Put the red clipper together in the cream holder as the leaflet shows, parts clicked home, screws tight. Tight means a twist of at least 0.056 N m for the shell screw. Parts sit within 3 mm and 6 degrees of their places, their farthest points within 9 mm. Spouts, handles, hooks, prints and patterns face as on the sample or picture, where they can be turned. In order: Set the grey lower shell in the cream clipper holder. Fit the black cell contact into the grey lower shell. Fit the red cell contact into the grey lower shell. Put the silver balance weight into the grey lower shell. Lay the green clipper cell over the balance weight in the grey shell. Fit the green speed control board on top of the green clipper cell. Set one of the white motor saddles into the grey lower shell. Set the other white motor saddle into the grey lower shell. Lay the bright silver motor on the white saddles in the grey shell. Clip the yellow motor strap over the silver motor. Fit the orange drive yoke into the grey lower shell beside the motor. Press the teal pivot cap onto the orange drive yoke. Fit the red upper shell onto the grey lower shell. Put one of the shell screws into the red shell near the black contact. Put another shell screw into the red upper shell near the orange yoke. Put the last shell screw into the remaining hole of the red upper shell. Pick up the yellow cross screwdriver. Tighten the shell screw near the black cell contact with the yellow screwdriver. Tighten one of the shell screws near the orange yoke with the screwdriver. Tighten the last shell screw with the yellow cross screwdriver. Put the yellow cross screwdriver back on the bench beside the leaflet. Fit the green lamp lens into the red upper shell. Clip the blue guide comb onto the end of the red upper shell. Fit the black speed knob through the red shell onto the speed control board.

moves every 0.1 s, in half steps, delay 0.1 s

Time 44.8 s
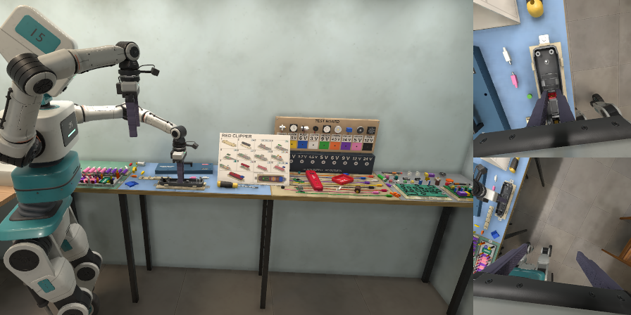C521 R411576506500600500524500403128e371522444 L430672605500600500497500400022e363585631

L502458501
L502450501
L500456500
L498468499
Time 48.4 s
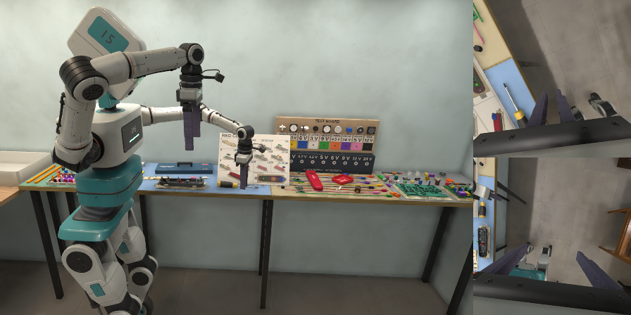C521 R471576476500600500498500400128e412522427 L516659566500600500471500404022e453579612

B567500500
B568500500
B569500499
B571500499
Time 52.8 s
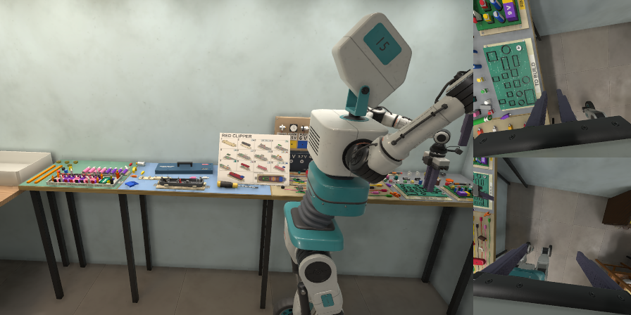C521 R691576469500600500497500400128e636522420 L735660572500600500496500400025e673579614

L485500613500432500500e458496559
L485500613499432502500e457500553
L485500613499432502500e460498545
L485500613502430501500
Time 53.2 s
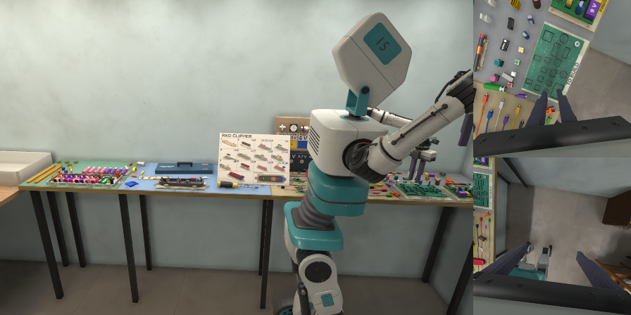C521 R691576469500600500497500400128e636522420 L731660600500600499553499415025e664578627

L485498613502430501500
L486500611502432501500
L487506599500438500500
L489512584500446500500
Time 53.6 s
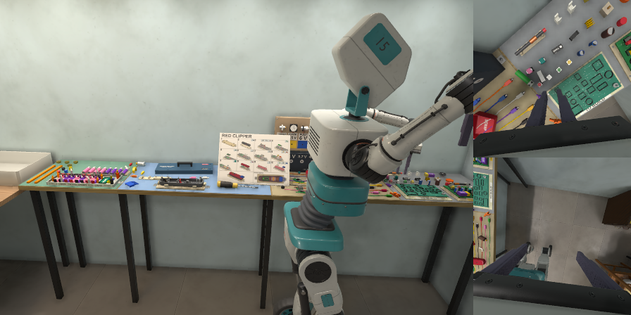C521 R691576470500600500497500400128e636522420 L728660625500600500589500454025e655579635

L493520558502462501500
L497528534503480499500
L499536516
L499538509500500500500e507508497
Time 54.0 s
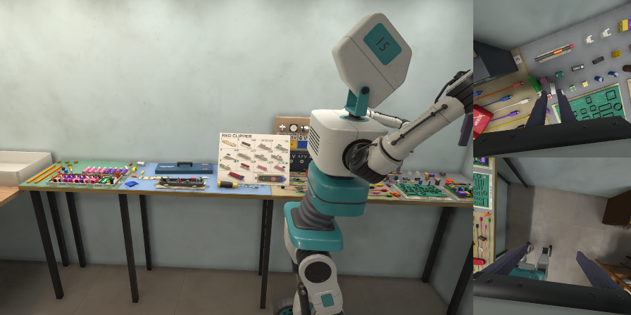C521 R691576469500600500497500400128e636522420 L726665636500600500597500477025e653582638

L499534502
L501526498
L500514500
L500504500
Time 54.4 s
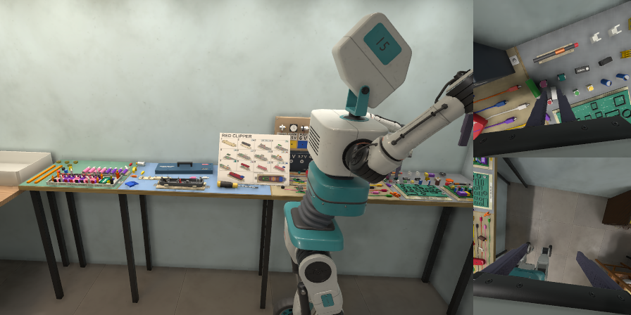C521 R691576469500600500497500400128e636522420 L726671636500600500597500477025e654584637

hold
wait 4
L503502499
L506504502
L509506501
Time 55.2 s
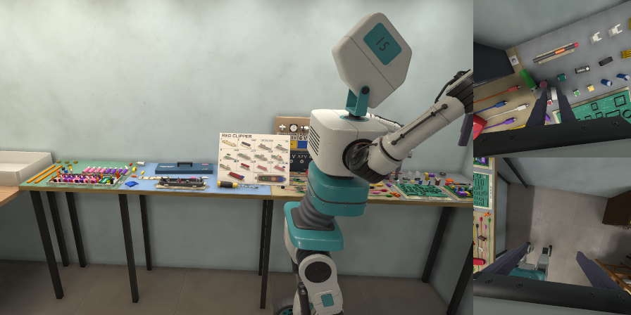C521 R691576469500600500497500400128e636522420 L726672636500600500597500477025e654584636

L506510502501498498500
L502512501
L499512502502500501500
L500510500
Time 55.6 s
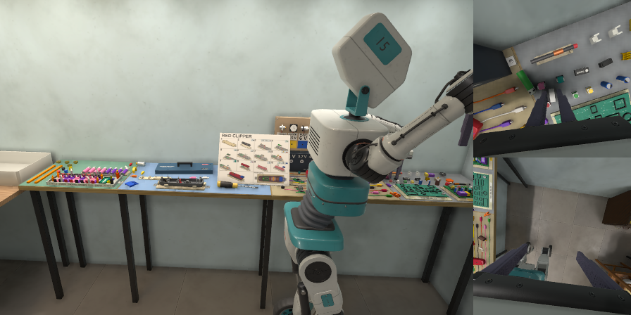C521 R691576469500600500497500400128e636522420 L728674637501600500597499477025e655585636

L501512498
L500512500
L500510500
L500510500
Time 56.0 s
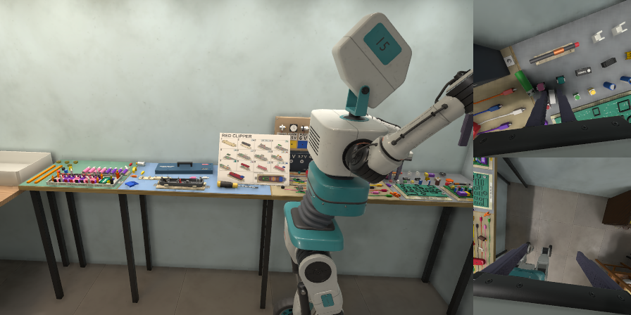C521 R691576469500600500497500400128e636522420 L728676637500600501597500477025e656586635

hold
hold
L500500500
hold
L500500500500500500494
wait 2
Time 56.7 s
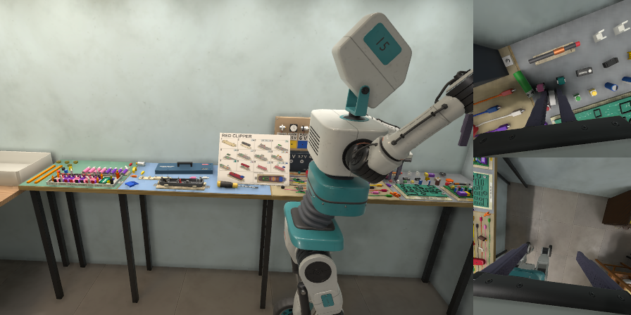C521 R691576469500600500497500400128e636522420 L728678637500600501597500477025e656587635

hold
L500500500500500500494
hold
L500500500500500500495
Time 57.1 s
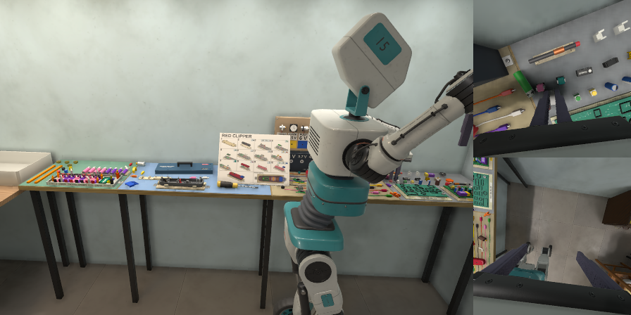C521 R691576469500600500497500400128e636522420 L728678637500600501597500477014e656587635

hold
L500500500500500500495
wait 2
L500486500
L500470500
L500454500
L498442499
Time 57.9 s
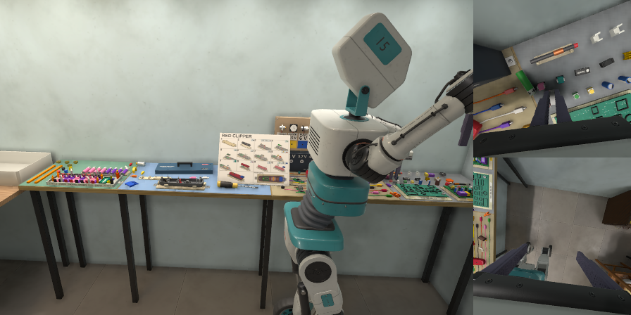C521 R691576469500600500497500400128e636522420 L728673637500600501597500477014e655586635

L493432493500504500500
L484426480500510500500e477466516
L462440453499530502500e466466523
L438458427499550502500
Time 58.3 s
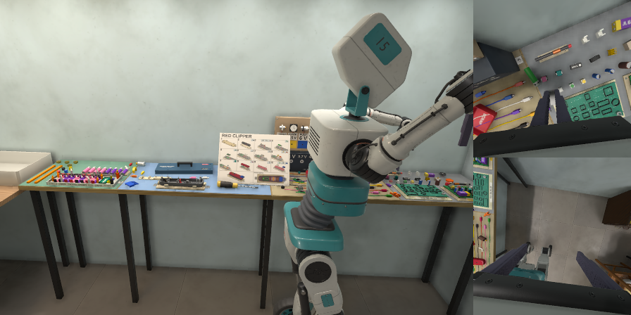C521 R691576469500600500497500400128e636522420 L725658633501600501596499471014e651580638

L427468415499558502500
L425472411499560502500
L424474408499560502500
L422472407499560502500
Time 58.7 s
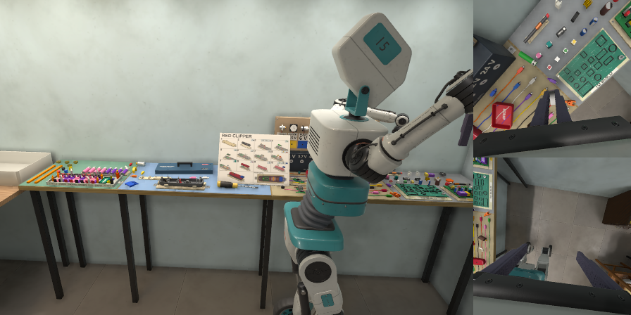C521 R691576470500600500497500400128e636522420 L711652617501600501578500437014e641576645

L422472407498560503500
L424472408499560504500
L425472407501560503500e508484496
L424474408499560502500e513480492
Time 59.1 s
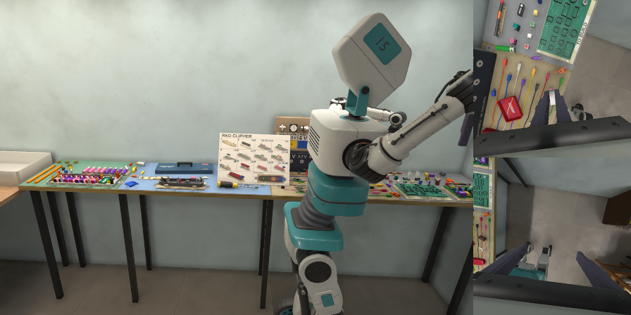C521 R691576470500600500497500400128e636522420 L694646597501600501542500409014e638576646

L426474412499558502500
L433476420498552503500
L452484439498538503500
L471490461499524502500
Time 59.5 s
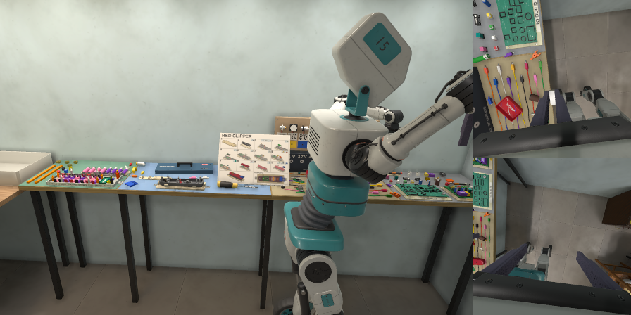C521 R691576469500600500497500400128e636522420 L677639577501600501497501400014e642572644

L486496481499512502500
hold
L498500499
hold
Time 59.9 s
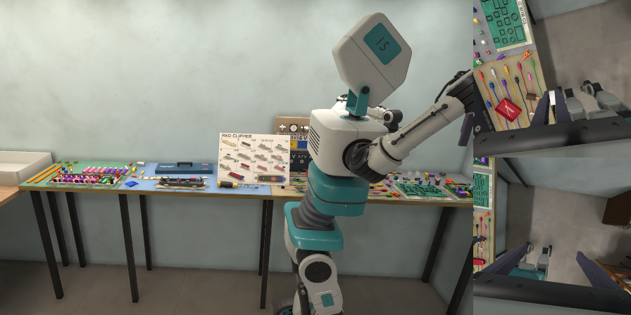C521 R691576470500600500497500400128e636522420 L674638573500600500489500401014e645570642

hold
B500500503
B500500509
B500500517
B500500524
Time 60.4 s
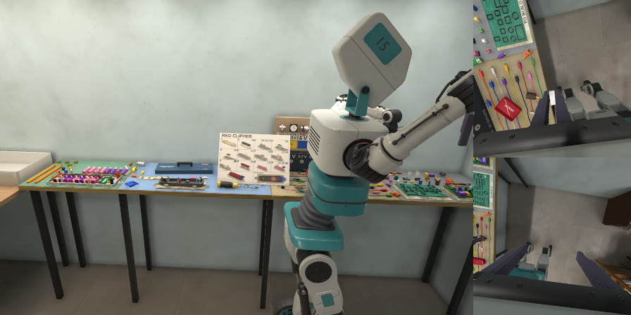C521 R692576471500600500498500400128e637522421 L674638574500600500490500400014e643570643

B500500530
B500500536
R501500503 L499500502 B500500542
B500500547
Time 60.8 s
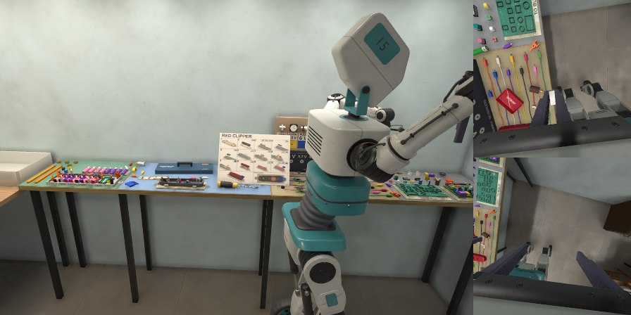C521 R695576478500600500506500400128e645522425 L669638580500600500498500400014e631570647

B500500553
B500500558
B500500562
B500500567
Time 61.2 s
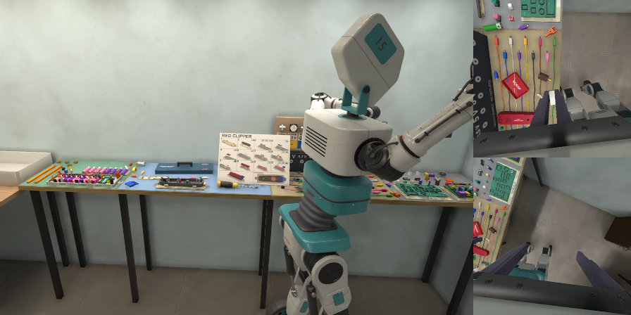C521 R699576495500600500521500402128e659522436 L658638591500600500513500401014e609570652

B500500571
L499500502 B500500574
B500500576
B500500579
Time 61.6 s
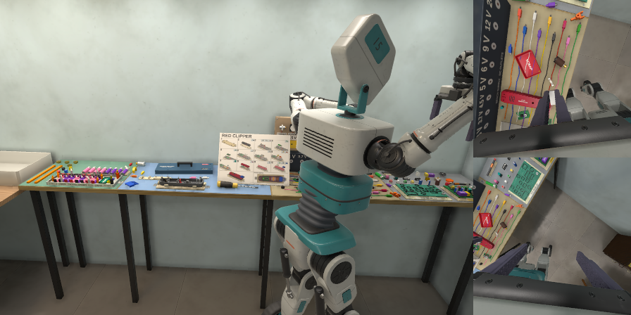C521 R701576521500600500544500410128e675522452 L638638605500600500537500407014e580571652

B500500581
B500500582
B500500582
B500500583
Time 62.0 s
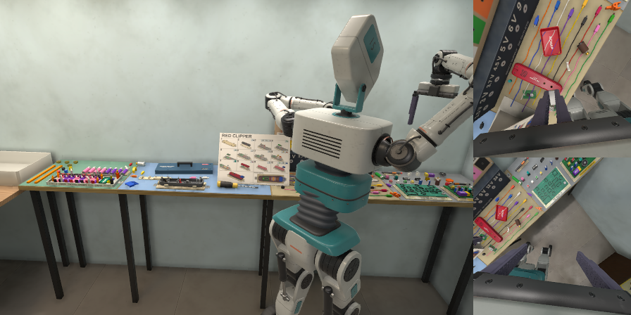C521 R697576548500600500565500424128e688522475 L615638614500600500558500419014e546571645

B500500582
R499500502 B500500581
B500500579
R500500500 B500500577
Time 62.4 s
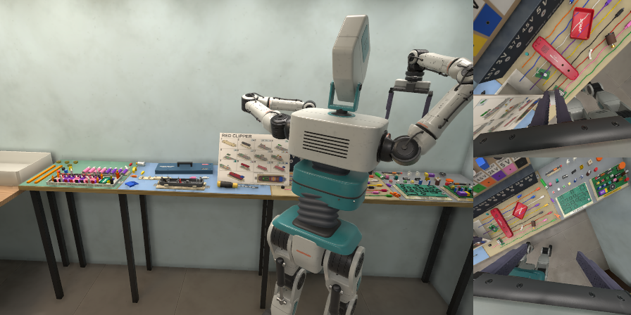C521 R685576574500600500582500443128e695522501 L589638617500600500577500436014e515571629

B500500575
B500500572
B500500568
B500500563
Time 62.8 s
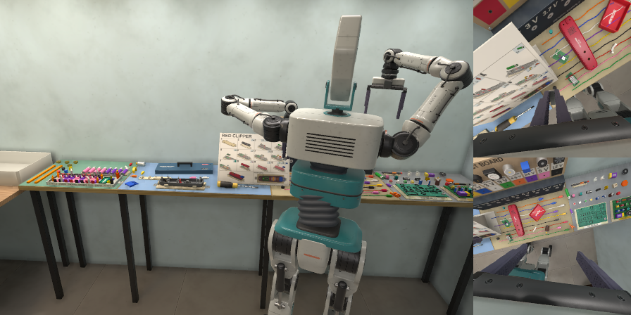C521 R671576592500600500592500461128e696522526 L568638614500600500589500453014e491571609

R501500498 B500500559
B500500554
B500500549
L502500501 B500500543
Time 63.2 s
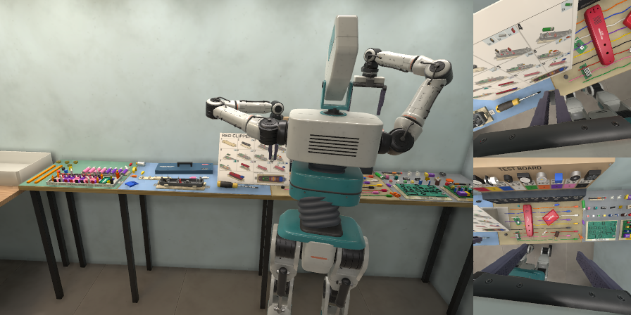C521 R655576606500600500598500479128e692522545 L550638608500600500596500471014e475571588

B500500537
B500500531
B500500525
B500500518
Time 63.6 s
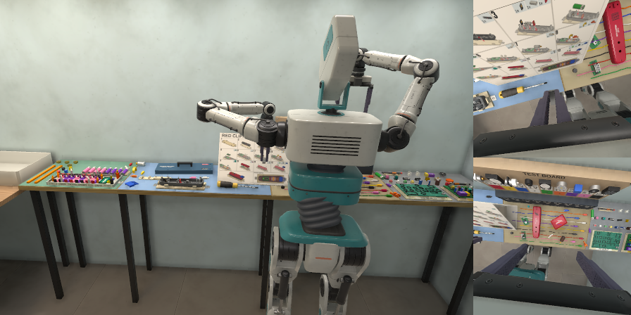C521 R643576613500600500600500492128e688522556 L538639602500600500599500484014e468570574

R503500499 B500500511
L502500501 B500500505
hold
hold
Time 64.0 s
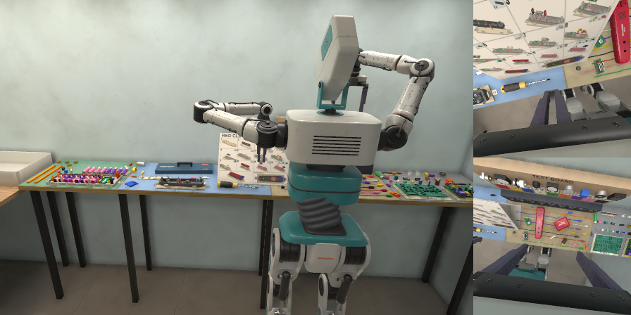C521 R638576616500600500600500497128e687522560 L534639599500600500599500489014e465570570

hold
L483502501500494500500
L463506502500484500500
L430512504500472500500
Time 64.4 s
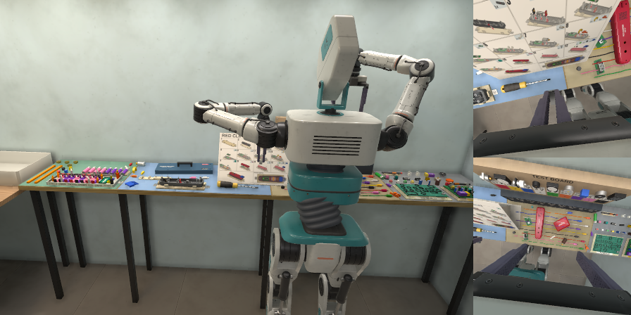C521 R638576616500600500600500497128e687522560 L533639600500600500600500490014e465571569

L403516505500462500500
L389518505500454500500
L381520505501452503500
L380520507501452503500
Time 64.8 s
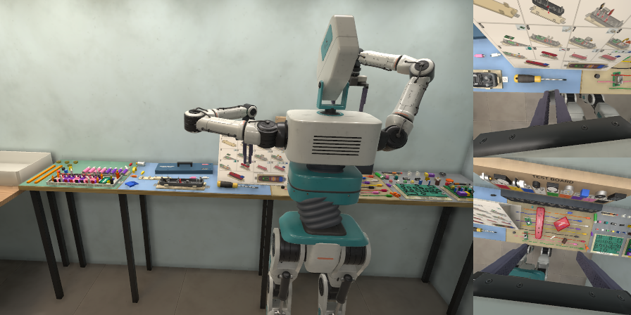C521 R638576616500600500600500497128e687522560 L517642600501600500599499513014e457578551

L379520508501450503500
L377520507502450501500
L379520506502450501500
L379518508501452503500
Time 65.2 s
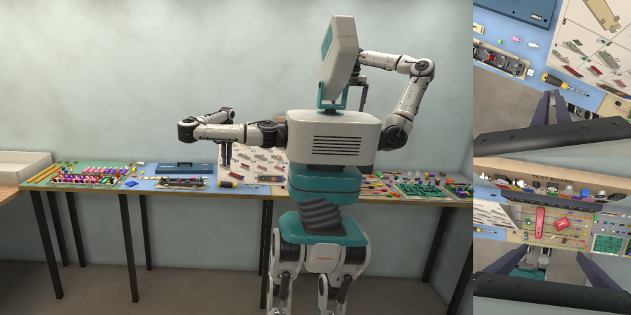C521 R638576616500600500600500497128e687522560 L490646602500600500587500549014e454583534

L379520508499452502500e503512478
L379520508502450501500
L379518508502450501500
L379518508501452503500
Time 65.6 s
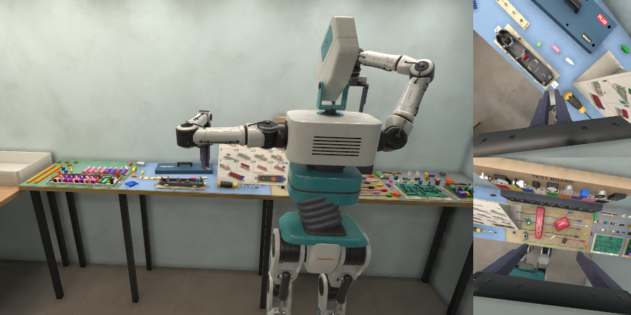C521 R638576616500600500600500497128e687522560 L463651603501600500562500578014e454585528

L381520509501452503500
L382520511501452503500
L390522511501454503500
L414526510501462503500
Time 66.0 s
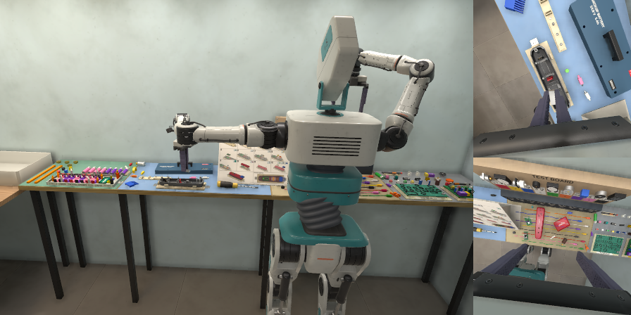C521 R638576616500600500600500497128e687522560 L433656604501600500525500597014e454584532

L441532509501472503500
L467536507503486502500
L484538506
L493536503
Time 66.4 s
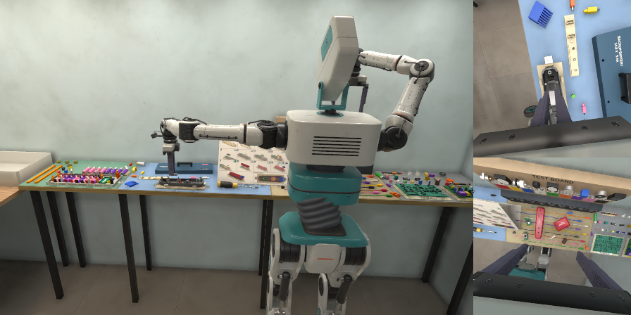C521 R638576616500600500600500497128e687522560 L419663605500600500503500600014e454584540

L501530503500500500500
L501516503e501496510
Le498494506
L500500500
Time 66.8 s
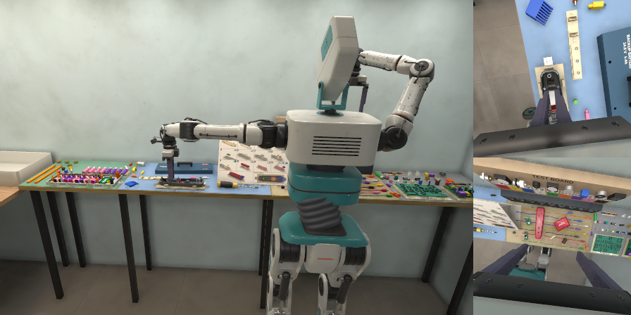C521 R638576616500600500600500497128e687522560 L418669605500600500503500600014e455584542

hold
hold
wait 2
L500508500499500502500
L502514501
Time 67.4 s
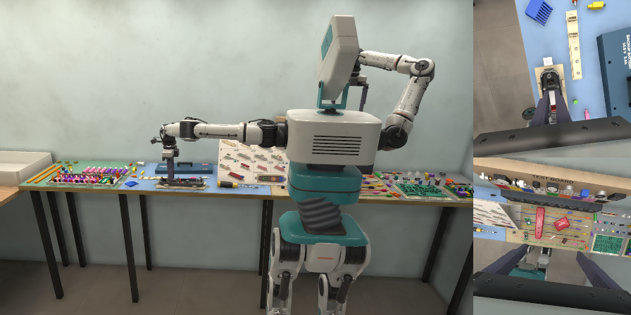C521 R638576616500600500600500497128e687522560 L418669605500600501503499600014e455583542

L501518503
L499518502
L500516500
L500514500
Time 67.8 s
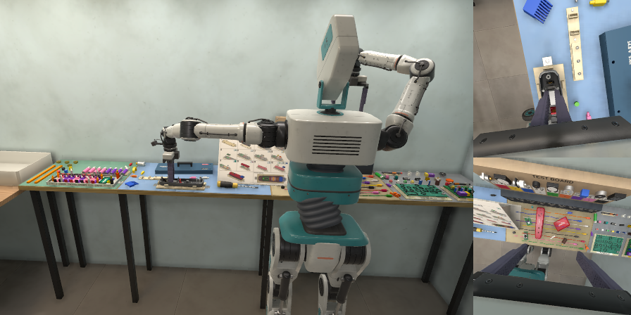C521 R638576616500600500600500497128e687522560 L418673605499600500503500600014e455584543

L500510500
L500504500
hold
hold
L500502500
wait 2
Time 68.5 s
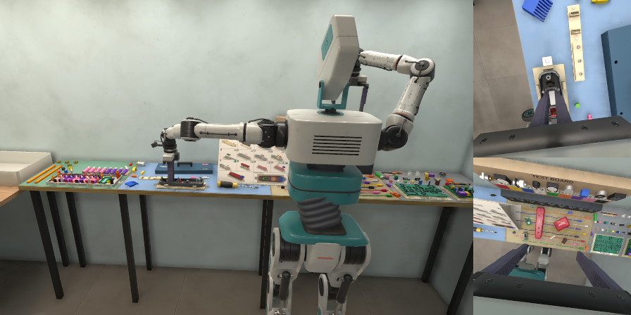C521 R638576615500600500600500497128e687522560 L418674605499600500503500600014e455584544

hold
L500500500
hold
hold
hold
L500500500500500500510
L500500500500500500504
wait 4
L500498500
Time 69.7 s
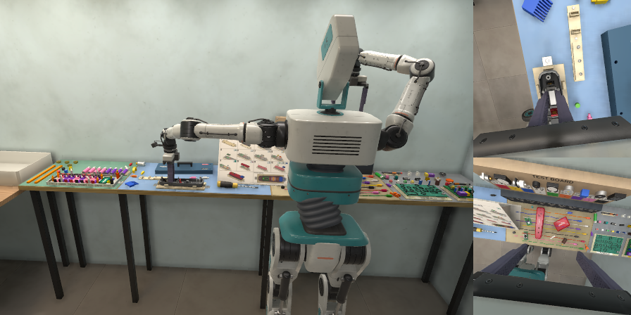C521 R638576616500600500600500497128e687521560 L418674605499600500503500600018e455584544

L500488500
L500474500
L500456500
L506446499500502500500
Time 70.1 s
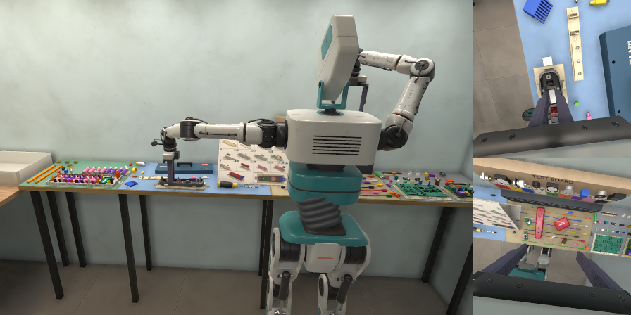C521 R638576616500600500600500497128e687521560 L418672605499600500503500600018e455584543

L520446492499508502500
L541454482498516499500
L570472467498524499500
L594490457498532499500
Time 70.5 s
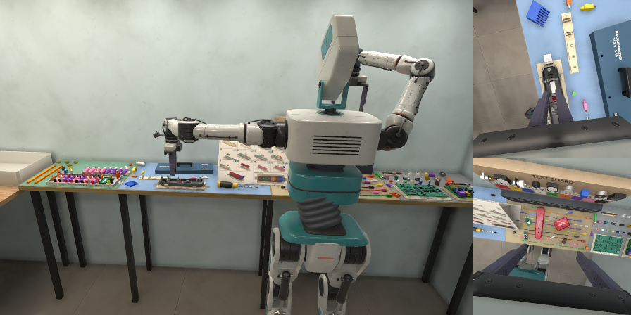C521 R638576616500600500600500497128e687521560 L422660604498600500509500600018e454583535

L602496455499536497500
L603496453499538497500e507508435
L606498453499538497500e509512443
L606498453499538497500e510508449
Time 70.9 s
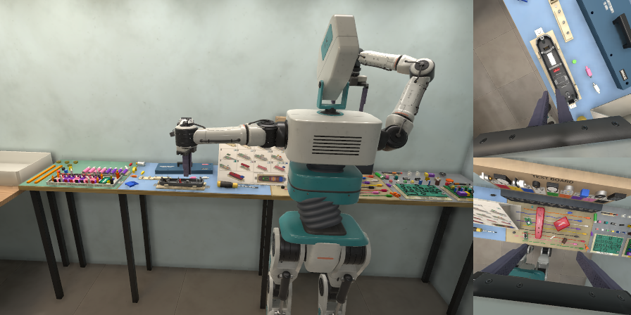C521 R638576616500600500600500497128e687522560 L444658594498600500535500594018e455584519

L606498453498536496500e509504461
L603498453498536496500e509500465
L597498456498534496500e508502477
L586498461498530496500e506504480
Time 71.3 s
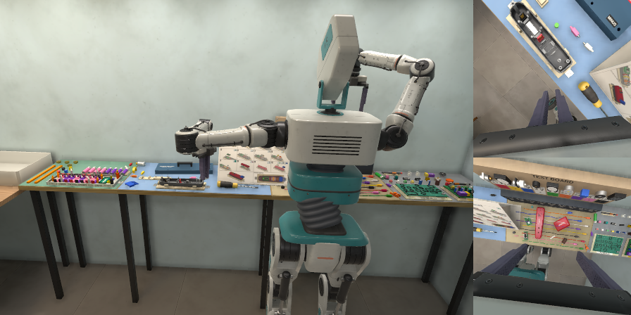C521 R638576616500600500600500497128e687522560 L467657584499600501560500580018e457585509

L564500473499522497500
L537500484498514499500
L517500492
L506502499499502497500
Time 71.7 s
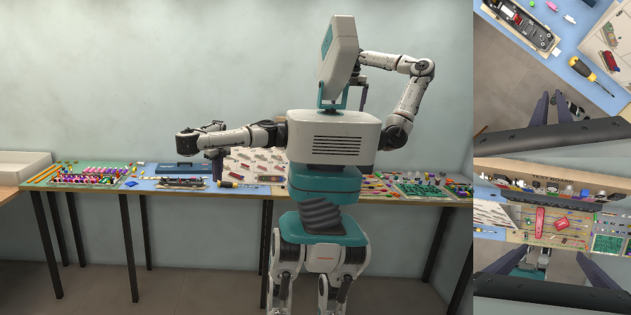C521 R638576615500600500600500497128e687522560 L481657577499600500573501569018e458585506

hold
hold
hold
B500500504
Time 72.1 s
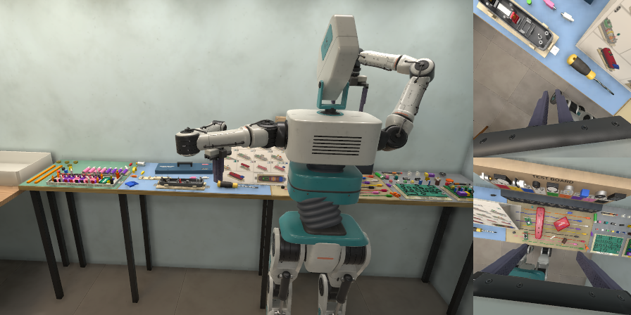C521 R638576616500600500600500497128e687522560 L481657577500600500573500568018e458585506

B500500510
B500500517
B500500524
L498500499 B500500530
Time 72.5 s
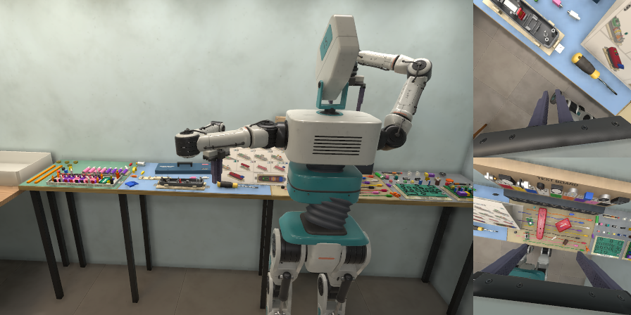C521 R634576617500600500600500500128e686522563 L479657573500600500571500571018e458585502

B500500536
B500500542
R497500501 B500500548
L501500498 B500500553
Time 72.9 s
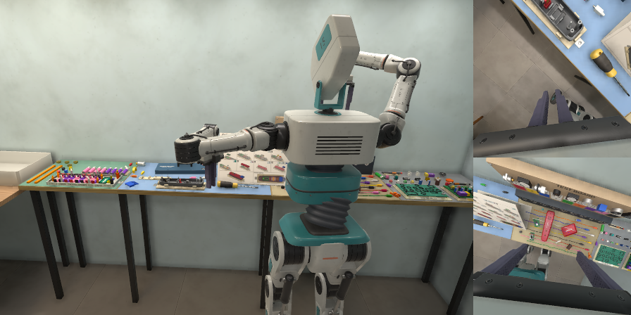C521 R622576622500600500599500512128e680522573 L473657559500600500562500579018e461585487

B500500558
B500500563
L498500499 B500500567
B500500571
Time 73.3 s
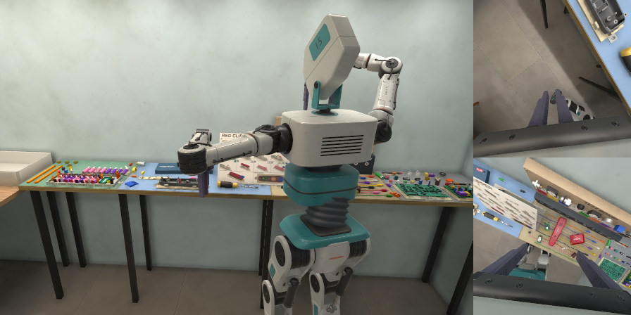C521 R602576626500600500595500530128e668522588 L467657536500600500546500589018e468585464

B500500574
B500500577
B500500579
B500500580
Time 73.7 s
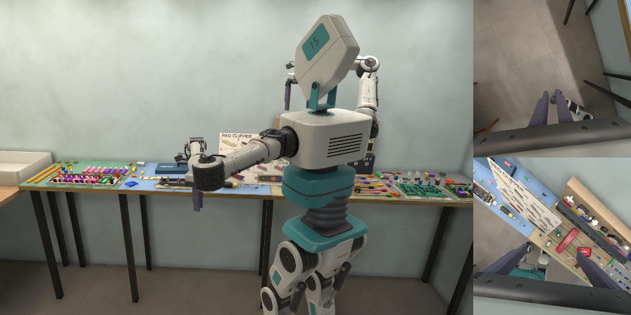C521 R576576625500600500586500552128e650522603 L465657507500600500524500597018e483585438

B500500581
B500500583
B500500583
R498500499 B500500582
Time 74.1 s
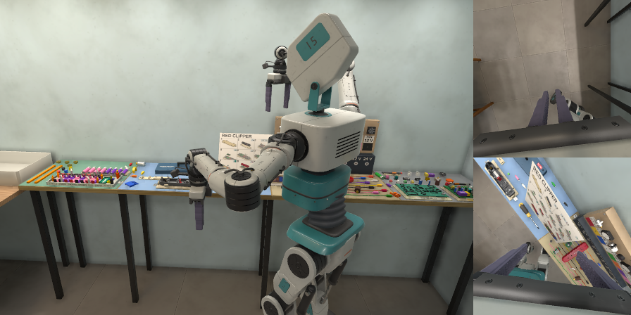C521 R549576618500600500570500572128e626522615 L472657475500600500499500600018e506585413

B500500581
R500500500 B500500580
B500500578
B500500575
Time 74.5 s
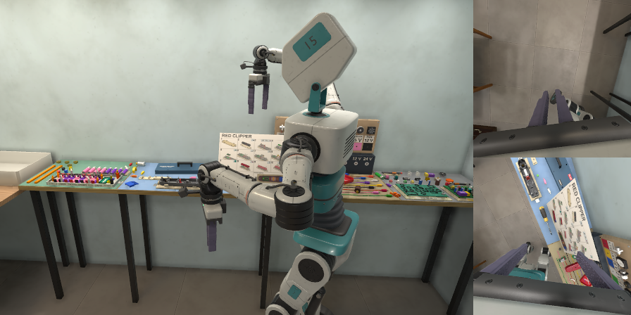C521 R525576604500600500550500587128e600522621 L486657447500600500474500597018e535585395

B500500571
B500500568
B500500564
B500500560
